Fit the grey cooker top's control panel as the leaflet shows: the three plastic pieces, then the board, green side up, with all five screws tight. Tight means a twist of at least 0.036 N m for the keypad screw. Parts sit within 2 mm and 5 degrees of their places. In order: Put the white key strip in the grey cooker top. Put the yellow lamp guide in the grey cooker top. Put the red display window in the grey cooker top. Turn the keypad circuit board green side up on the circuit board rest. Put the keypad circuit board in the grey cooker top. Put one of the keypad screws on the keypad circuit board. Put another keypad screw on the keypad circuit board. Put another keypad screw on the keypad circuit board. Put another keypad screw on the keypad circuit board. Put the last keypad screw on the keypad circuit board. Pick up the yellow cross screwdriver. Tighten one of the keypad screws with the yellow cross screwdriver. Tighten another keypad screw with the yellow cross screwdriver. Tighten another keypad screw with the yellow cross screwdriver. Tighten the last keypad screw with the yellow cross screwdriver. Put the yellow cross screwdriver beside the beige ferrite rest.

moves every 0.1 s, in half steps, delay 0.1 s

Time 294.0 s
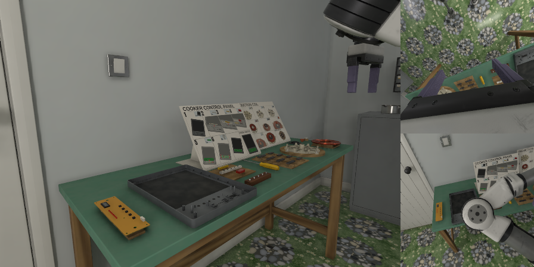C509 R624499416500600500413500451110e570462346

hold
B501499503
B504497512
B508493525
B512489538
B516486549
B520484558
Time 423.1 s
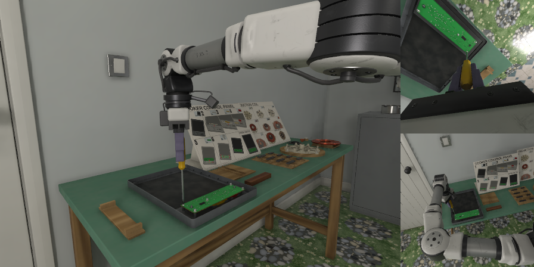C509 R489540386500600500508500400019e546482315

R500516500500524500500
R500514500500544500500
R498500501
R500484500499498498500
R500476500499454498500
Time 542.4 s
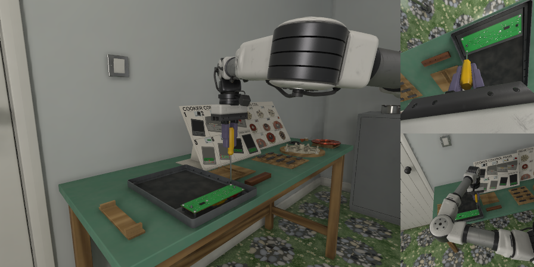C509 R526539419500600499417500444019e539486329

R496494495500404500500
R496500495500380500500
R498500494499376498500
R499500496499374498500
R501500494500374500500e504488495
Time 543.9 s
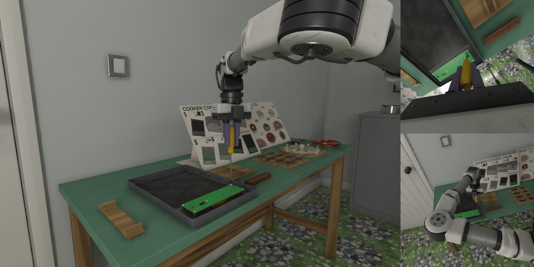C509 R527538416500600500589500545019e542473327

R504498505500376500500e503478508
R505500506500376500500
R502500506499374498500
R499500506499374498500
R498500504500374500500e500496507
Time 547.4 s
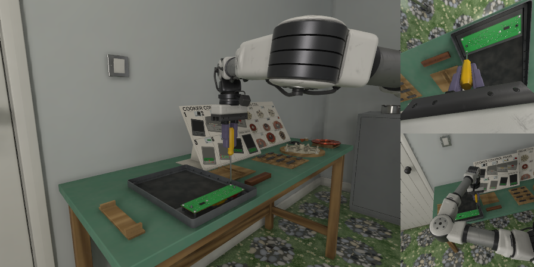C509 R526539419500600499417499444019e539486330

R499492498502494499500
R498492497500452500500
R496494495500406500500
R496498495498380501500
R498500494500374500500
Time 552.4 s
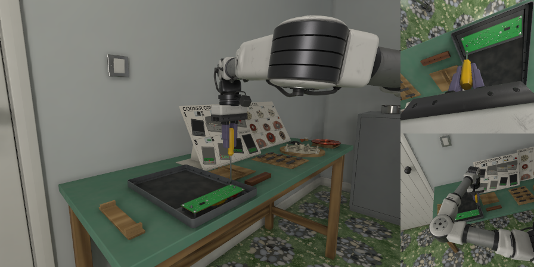C509 R526540419500600500417500444019e539486329

hold
R500498500500510500500
R500492500500508500500
R499492498500464500500
R496494498500412500500
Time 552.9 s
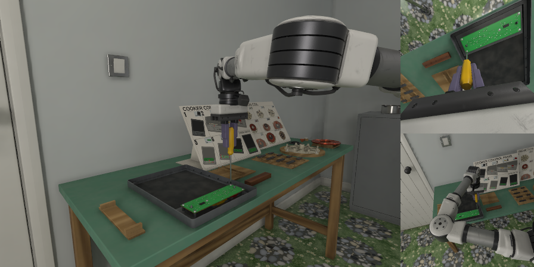C509 R526539419500600499416500445019e539486329

R495498496500384500500
R496500495500378500500
R498502494499378498500
R501500494499378498500
R501498494500378500500
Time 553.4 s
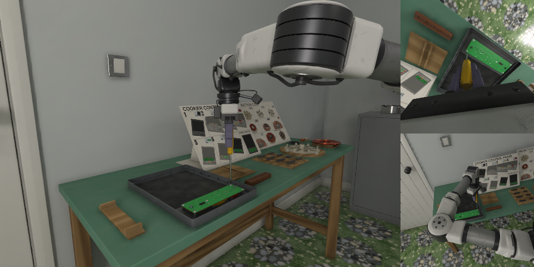C509 R525539418501600499504499400019e540482328

R502500496498378501500e504488495
R504500495499378498500
R505500496499378498500
R505500496500378500500
R506500498498378501500
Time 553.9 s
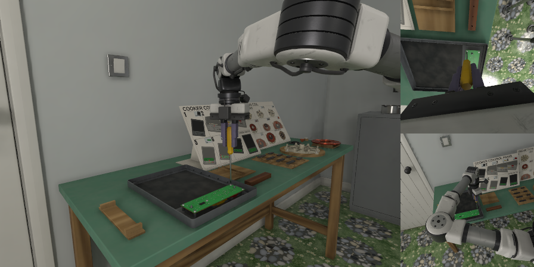C509 R526539417501600500590499457019e541478327

R504500499498378501500
R506500501500386500500e504482499
R503502500500428500500
R502504499500472500500
R500506500
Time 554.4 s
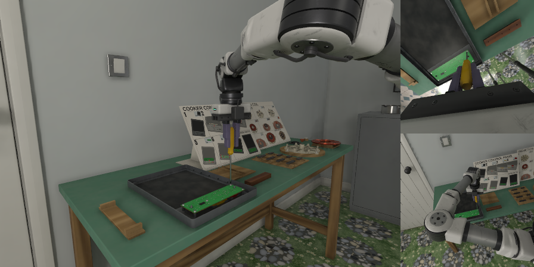C509 R527539416500600500591500540019e542473327

R500508500500508500500
R497506500500548500500
R497506500502594499500
R494506499502620499500
R496506501500626500500
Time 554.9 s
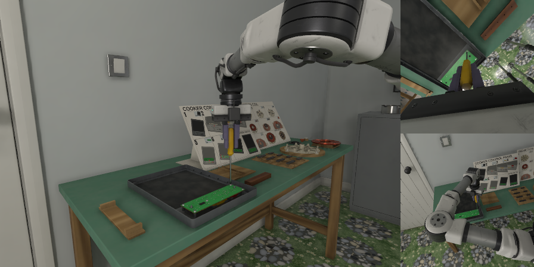C509 R526539416500600500600500499019e542475327

R496506501500626500500
R497506502500626500500
R497508502500616500500
R498510504500604500500
R498514504499592498500
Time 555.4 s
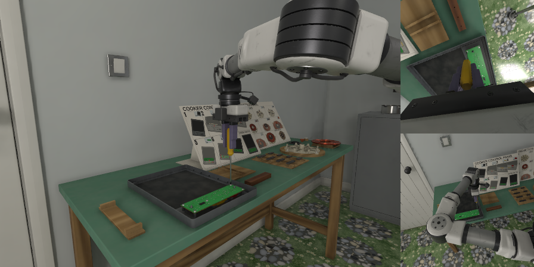C509 R525540417500600500548500412019e541480327

R498516504499584498500
R500516503500572500500
R501516502500560500500
R500516500500548500500
R500516500500540500500
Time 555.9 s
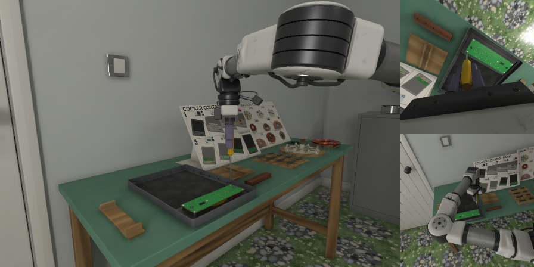C509 R525540418500600500486500401019e540482328

R500516500498532501500
R500516500497526500500
R500516500497518500500
R500516500499512498500
R500516500500508500500
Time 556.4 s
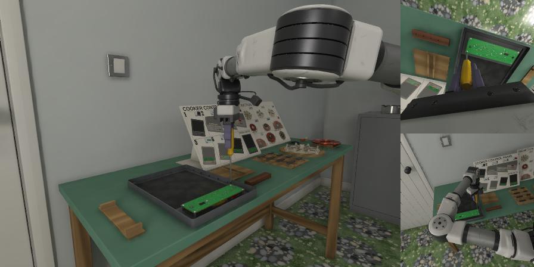C509 R525540418500600500464500407019e540483329

R500516500500506500500
R500516500500506500500
R500516500499506498500
hold
hold
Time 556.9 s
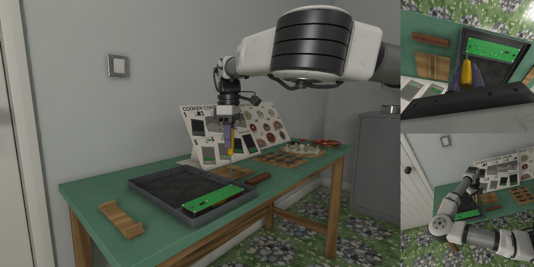C509 R525540418500600500460500408019e540483329

R500516500500502500500
hold
R500516500500506500500
R500516500500524500500
R500514500500540500500
R500504500
R500492500499504498500
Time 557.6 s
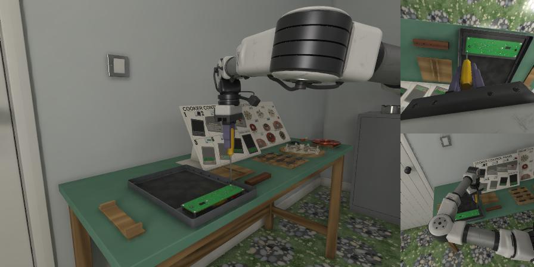C509 R525540419500600500447500415019e540484329

R500480500500488500500
R501468502500484500500
R502462499500488500500
R500460500
R500472500
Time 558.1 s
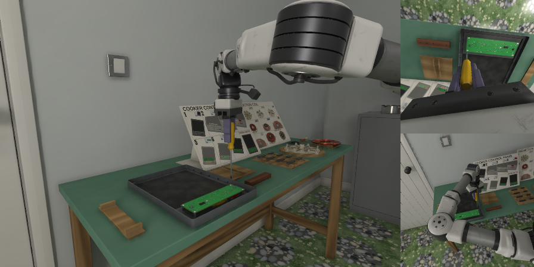C509 R526534419500600500451500413019e540480329

hold
hold
hold
R502484503500498500500
R506470508503492498500
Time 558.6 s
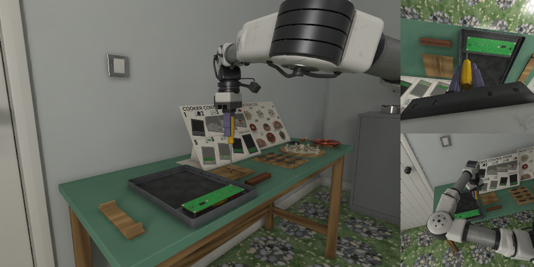C509 R525530419500600500451500413019e540479329

R518472521510476493500
R530486538515458487500
R538500549520448483500
R538508552521444482500
R538510552521442482500
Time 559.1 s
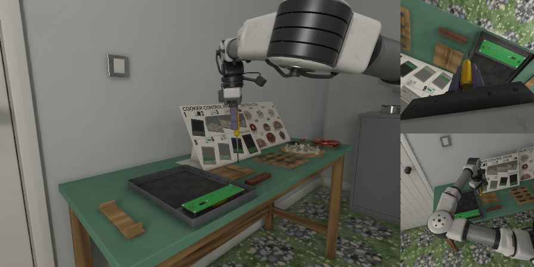C509 R532526427508599513481514403019e540479330

R538510552521442482500
R539510553523442484500
R536510553524442482500
R533510552524442482500
R533512552521442482500e499524498
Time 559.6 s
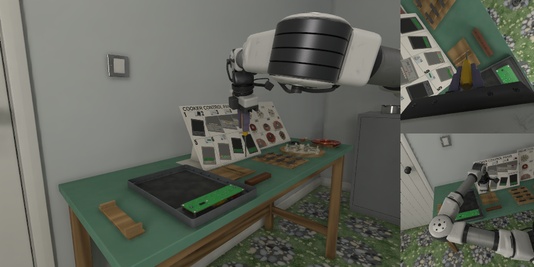C509 R542529441510592537535532412019e539485329

R533510552521442482500e497524500
R533510552523442484500e496520505
R532508551523442484500e495516514
R534512550523444484500
R531510549523442484500
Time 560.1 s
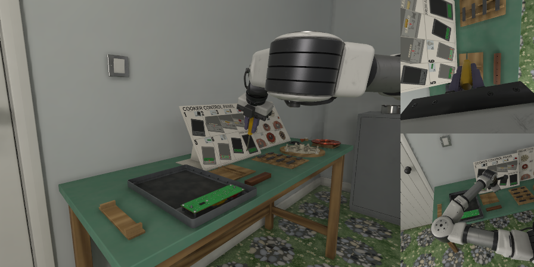C509 R551531454499582557577537448019e539490330

R531510549521442482500
R530510548523442481500
R530510548523442484500e487562564
R529510546523442484500e492568580
R530510548523442484500
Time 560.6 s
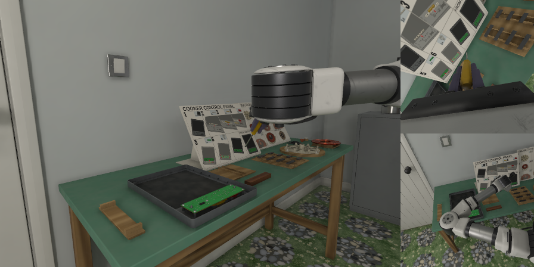C509 R559533467479571567596528500019e536499342

R529510546523440484500
R530510545523440484500
R529514543523444484500
R527522540521448485500
R518544529515460489500e521538574
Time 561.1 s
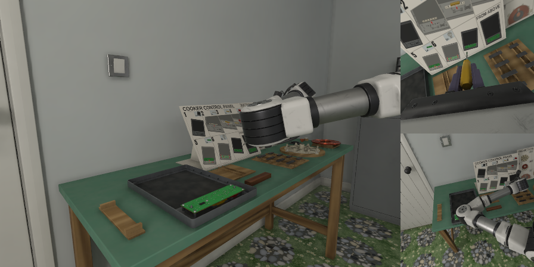C509 R567537478456563564585507552019e537514368

R513564518510474493500e512510543
R506576508505488496500e505506514
R501576502e506518498
R499562498499500498500
R499542498
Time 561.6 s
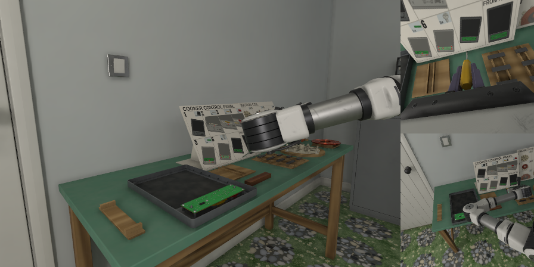C509 R570554481449562560576500565019e540520378

R500520500
hold
hold
hold
R504512495499500498508
R507524490e499496498
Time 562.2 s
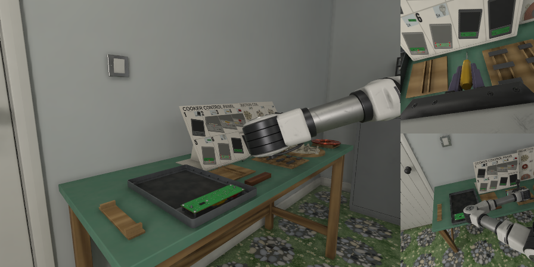C509 R570557481448561560576500565019e541522377

R512536486e494478505
R512542486e491460514
R511538487e491450521
R512536486e492444526
R511536487e495444531
